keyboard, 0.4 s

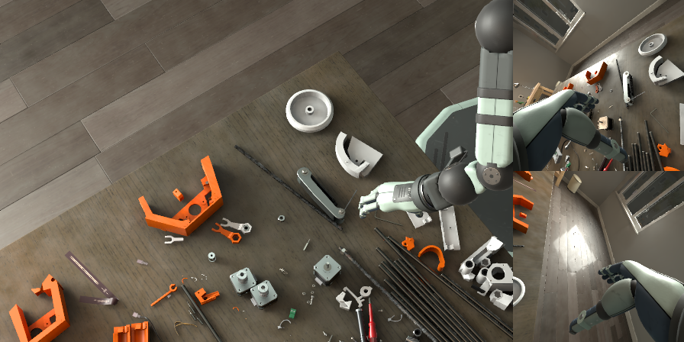R 26 1361 1051, 0 100 0, -98 0 21, 81, tips 13 -10 103, 18 89 104, 3 90 105, -11 90 102. L 181 1466 619, 0 100 0, 98 0 -21, 81, tips 13 10 103, 18 -89 104, 3 -89 105, -11 -90 102. Camera 1652, -4 90 43, 100 5 0

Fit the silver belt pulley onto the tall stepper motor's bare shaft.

R> a1 f31 s1 L> f32 s1
